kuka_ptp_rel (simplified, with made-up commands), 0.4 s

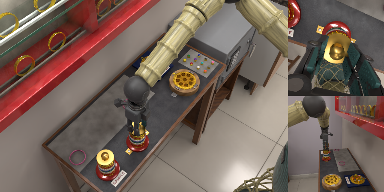R joints 116 23 59 102 -69 -67 -98, 718 9 134, 1 0 -100, -24 -97 0, 40. Torso joints 594. Base. Camera 479 608 1193, 20 -56 -80, -94 -34 0

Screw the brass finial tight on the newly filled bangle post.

PTP_REL {A1 0.13, A2 -0.04, A3 -0.09, A4 0.04, A5 0.08, A6 0.03, A7 0.44}
GRIP(16.0)
